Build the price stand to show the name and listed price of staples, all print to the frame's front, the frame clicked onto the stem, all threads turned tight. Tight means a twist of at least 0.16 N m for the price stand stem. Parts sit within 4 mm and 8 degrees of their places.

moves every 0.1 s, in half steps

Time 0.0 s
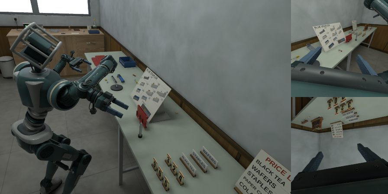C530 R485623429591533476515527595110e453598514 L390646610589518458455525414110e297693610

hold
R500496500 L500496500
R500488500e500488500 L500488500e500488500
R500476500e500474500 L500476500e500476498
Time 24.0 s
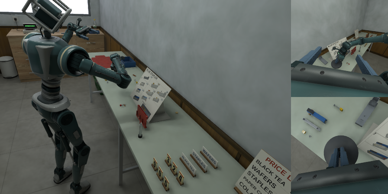C530 R458665621515588545595500468007e474631527 L402587635589518458454525415110e313639643

R537470457502490500500
R523478471500494500500
R510486486
hold
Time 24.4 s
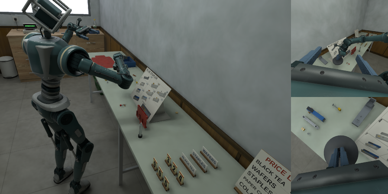C530 R463663616513588545596500472007e477628519 L402587635589518458454525415110e313639643

hold
hold
hold
B498496496
B495490488
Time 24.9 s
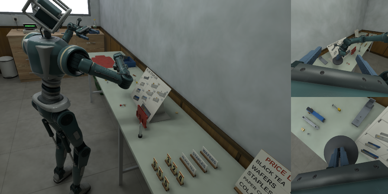C530 R463663615513588545596500471007e478628519 L403587635589518457454525415110e314639643

B492482479
B489476471
B486471465
B484468462
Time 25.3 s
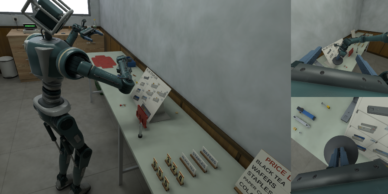C530 R474663598517588544593500464007e481628500 L415587622585518451447525419110e327639636

B483466460
B483466460
R498494498 B484468462
B486472466
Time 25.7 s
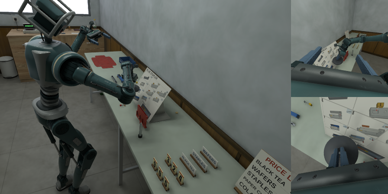C530 R488663569521588542589500453007e483628472 L432587599579518441438525425110e346639624

B489477472
B492484480
B496491489
B499496494
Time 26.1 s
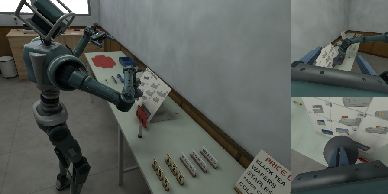C530 R493663553524588540586500448007e483628456 L440587587575518437434525429110e356639617

B499494493
B498488486
B496480478
B495474470
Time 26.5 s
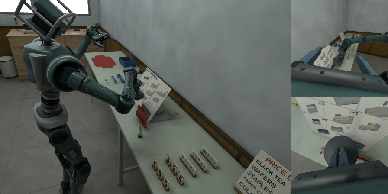C530 R497663545526588539583500445007e483628448 L445587581573518434431525432110e362639614

B494469465
B494466461
B494465460
B493465460
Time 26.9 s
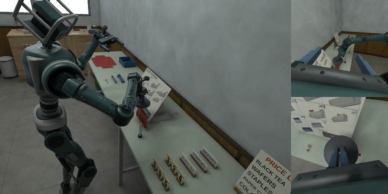C530 R508663517530588536577500436007e483628423 L460587559565518426424525440110e381639601

B493467463
B494471467
B496476472
B497483479
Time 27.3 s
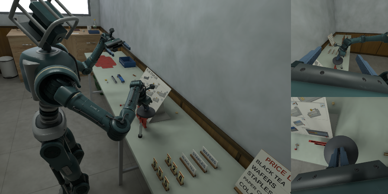C530 R514663494533588534571500430007e480628401 L469587540558518421419525447110e396639588

B498489487
hold
hold
hold
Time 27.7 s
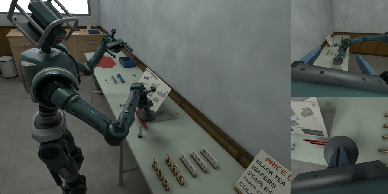C530 R515663486534588532569500427007e479628396 L472587533556518419418525449110e400639585

hold
hold
R511498480500498500500
R524504463502494498500
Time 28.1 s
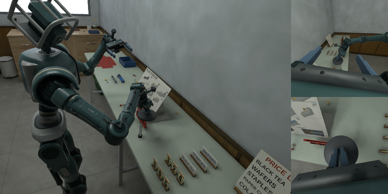C530 R516663486533588533569501428007e479628395 L472587534556518419418525449110e399639585

R540514440502492498500
R548522428502490498500
R553538423500490498500
R550552430500488498500
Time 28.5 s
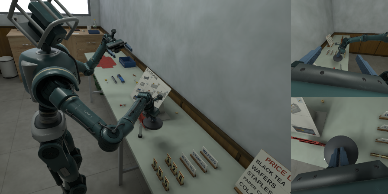C530 R526670472532588536574501433007e474627384 L472587533556518419418525449110e399639585

R543566437502488498500
R541570444501490496500
R529572456500492498500
R519572470500494498500
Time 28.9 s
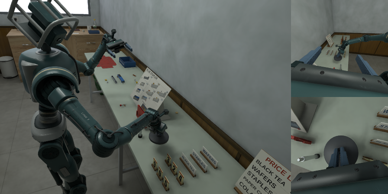C530 R534686460530587539579500439007e471629380 L473587533556518419418525449110e399639585

R508566486
R501558494
R498542500e502512512
R498530500
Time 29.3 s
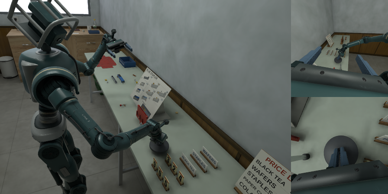C530 R535700459529587539580500440007e469633383 L473587533556518419418525449110e399639585

R500516500
R498512498
R498504498
R498506500500500500531
